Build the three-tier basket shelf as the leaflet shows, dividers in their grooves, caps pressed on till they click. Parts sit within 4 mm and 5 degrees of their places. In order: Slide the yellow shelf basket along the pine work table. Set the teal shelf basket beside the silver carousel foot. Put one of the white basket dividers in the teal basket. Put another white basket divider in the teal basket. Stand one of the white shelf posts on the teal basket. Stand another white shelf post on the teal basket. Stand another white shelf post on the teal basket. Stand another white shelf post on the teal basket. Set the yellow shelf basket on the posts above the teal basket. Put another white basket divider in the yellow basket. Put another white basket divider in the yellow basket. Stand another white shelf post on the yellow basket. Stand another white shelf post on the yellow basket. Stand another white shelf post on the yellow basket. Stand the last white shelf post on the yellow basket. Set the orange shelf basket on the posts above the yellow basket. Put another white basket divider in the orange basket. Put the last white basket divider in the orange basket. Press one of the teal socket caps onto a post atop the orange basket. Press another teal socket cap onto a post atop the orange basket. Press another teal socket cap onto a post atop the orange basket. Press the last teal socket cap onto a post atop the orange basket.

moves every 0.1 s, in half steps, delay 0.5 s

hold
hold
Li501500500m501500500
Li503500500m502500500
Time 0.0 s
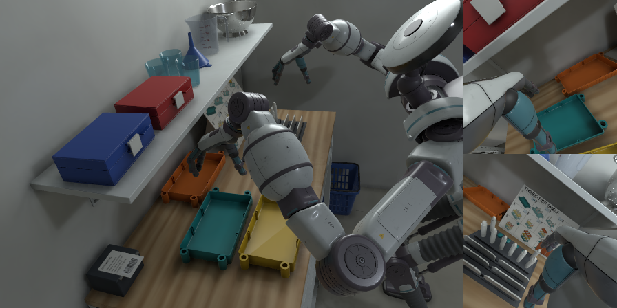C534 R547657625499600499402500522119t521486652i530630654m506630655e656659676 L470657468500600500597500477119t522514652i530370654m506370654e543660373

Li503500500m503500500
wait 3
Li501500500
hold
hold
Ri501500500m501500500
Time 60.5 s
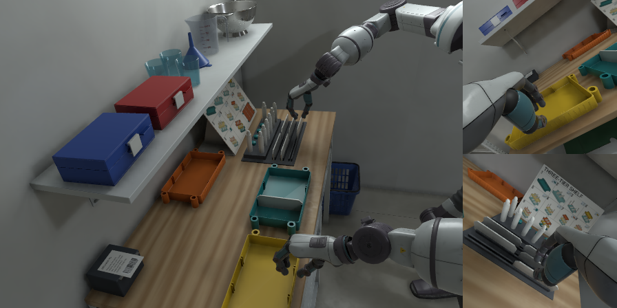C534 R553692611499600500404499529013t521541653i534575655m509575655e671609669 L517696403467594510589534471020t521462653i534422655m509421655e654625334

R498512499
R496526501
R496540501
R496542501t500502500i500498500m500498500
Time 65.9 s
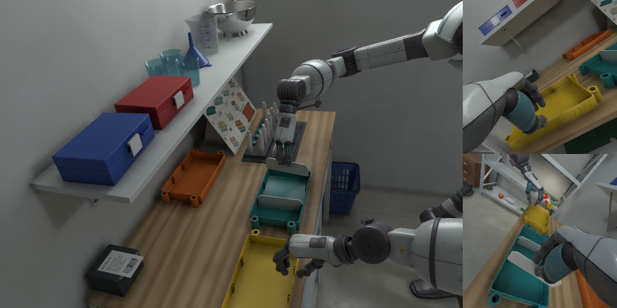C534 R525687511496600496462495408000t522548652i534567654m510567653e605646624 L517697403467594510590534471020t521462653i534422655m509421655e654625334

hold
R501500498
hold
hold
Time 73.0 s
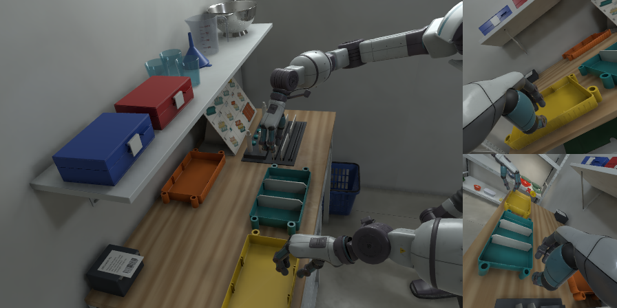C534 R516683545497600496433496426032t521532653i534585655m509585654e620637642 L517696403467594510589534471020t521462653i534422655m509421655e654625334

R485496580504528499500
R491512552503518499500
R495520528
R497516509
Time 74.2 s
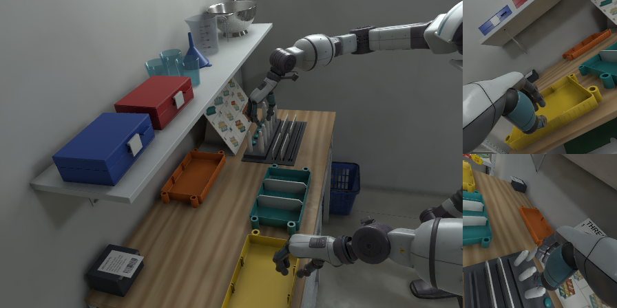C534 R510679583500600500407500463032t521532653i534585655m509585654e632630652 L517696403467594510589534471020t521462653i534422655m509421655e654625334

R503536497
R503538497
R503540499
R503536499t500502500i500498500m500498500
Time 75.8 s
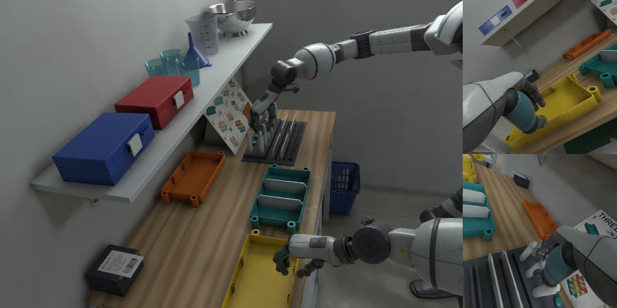C534 R510692582500600500407500463014t522539653i534574655m509575655e633635651 L517696403467594510589534471020t521462653i534422655m509421655e654625334

R500470500t501518495i498494498m499491497
R500470500
R500472500m499490496
R500476500i499492497
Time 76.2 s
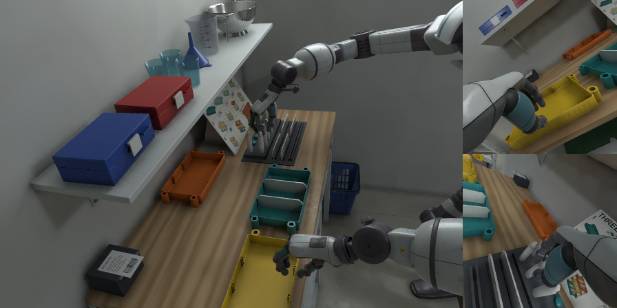C534 R510691582500600500407500463011t522540653i534571654m509574654e633635651 L517697403467594510590534471020t521462653i534422655m509421655e654625334

R500486500
R500494500
hold
hold
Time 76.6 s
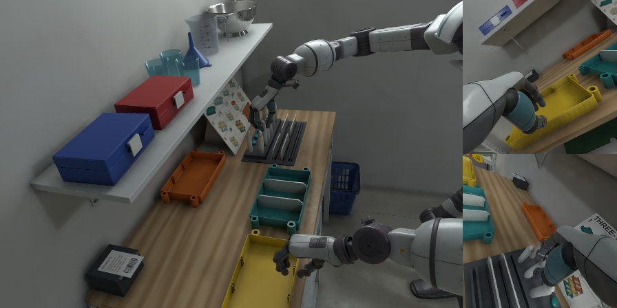C534 R510686582500600500407500463011t522542653i533571655m508575655e632632652 L517696403467594510589534471020t521462653i534422655m509421655e654625334

R501490498
R502480494
R511470480501500498500
R519470462
R525468434501500496500
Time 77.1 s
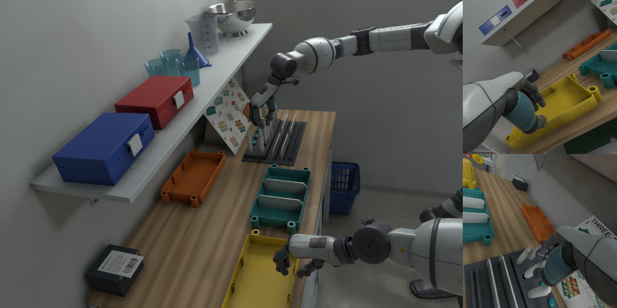C534 R510684582500600500407500463010t522542653i534571654m508574655e632631652 L517696403467594510590534471020t521462653i534422655m509421655e654625334

R522470410
R509478393t500519494m500488495e447510463
R495486386502500501500t501522493i498492497m500487494e437516451
R483492382t501524491i498490496m499486493e428520439
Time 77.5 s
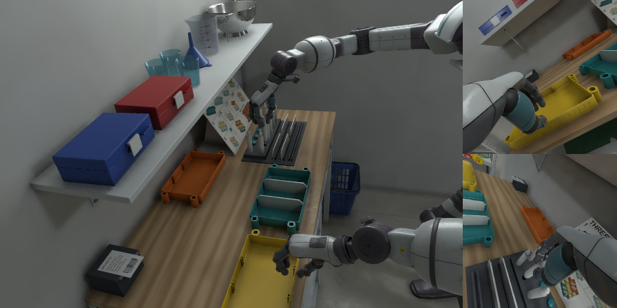C534 R512680580501600500407501463010t522542653i534571654m508574655e631630652 L517696403467594510589534471020t521462653i534422655m509421655e654625334

R480496381e426524432
R475498382501500503500e427524429
R474500383i498491497e429522423
R474500383501500504500e432520420
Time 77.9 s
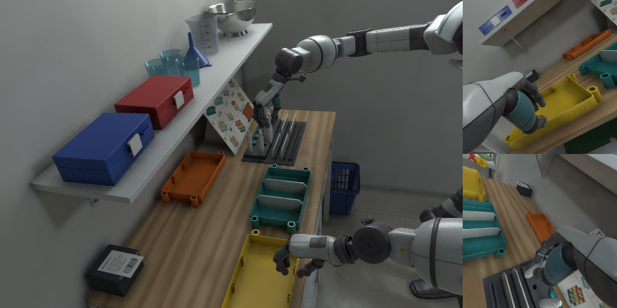C534 R515675562502600500407502463010t522542653i534571654m509574655e622632646 L517696403467594510589534471020t521462653i534422655m509421655e654625334

R474500383e437516419
R474504383e439516413
R473500383501500504500e442512410
R474502383e445512407
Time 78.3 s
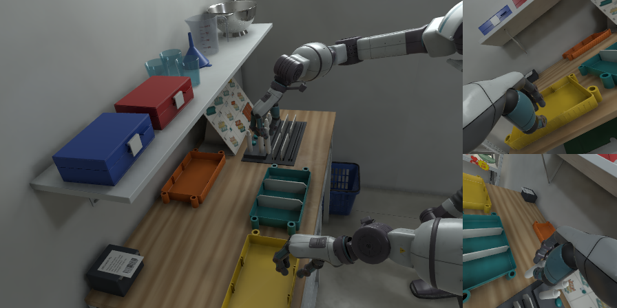C534 R510674538501600501407502463009t522542653i534570654m508574654e607637631 L517697403467594510590534471020t521462653i534422655m509421655e654625334

R474504383501500504500e450510407
R474504383e453506403
R474506383501500504500e458504401
R474508383501500504500e462504400
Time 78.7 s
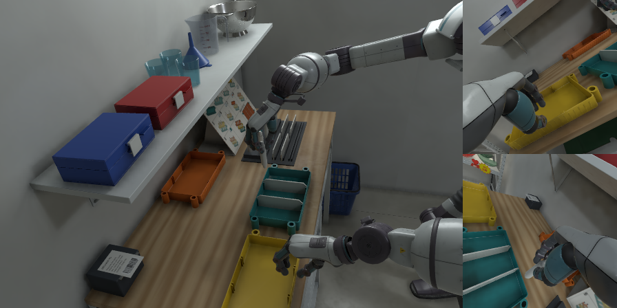C534 R504674515500600502407501463009t522543653i534570654m508574654e594640614 L517696403467594510590534471020t521462653i534422655m509421655e654625334

R476508386t500522492m500485493e467502400
R478510397501498504500e474500409
R481512413e482502422
R488520443499500504500e492506451
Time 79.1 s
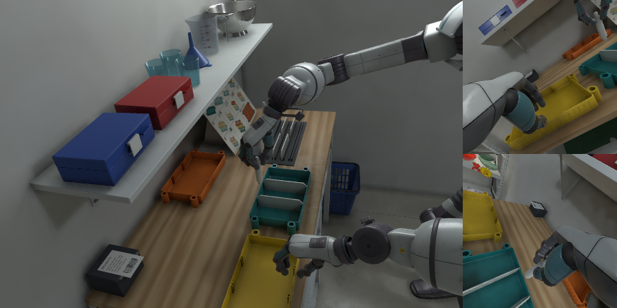C534 R499675492499600502407500463009t522543653i534570654m508574654e584641594 L517696403467594510590534471020t521462653i534422655m509421655e654625334

R493524470
R496518494
R500508500
hold
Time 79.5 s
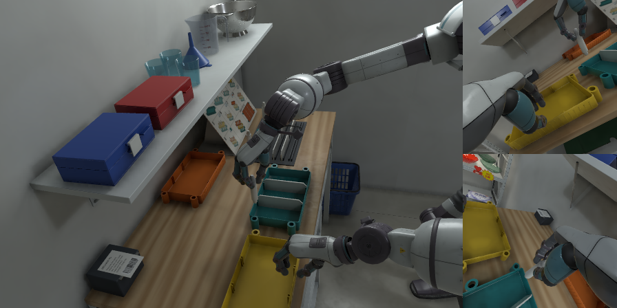C534 R494677470497600503407498462009t522542653i534570654m508574654e578641575 L517696403467594510590534471020t521462653i534422655m509421655e654625334

hold
hold
R505504498498500499500
R510510497496500499500
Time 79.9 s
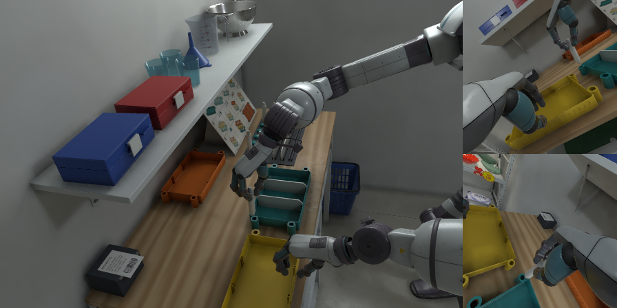C534 R493680464496600502407497463009t522542653i534570654m508574654e578642572 L517696403467594510590534471020t521462653i534422655m509421655e654625334

hold
hold
hold
hold
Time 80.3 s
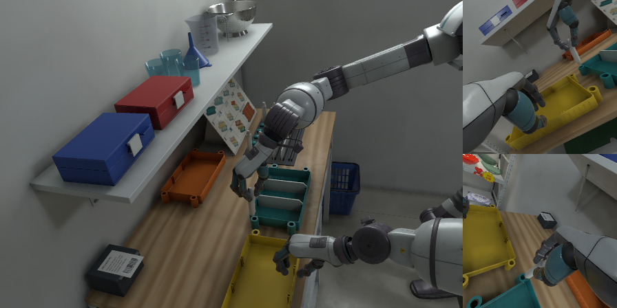C534 R493680464496600502407497463009t522542653i534570654m508574654e578643572 L517696403467594510589534471020t521462653i534422655m509421655e654625334

R498502499
R498506499
R498512499
R500518500
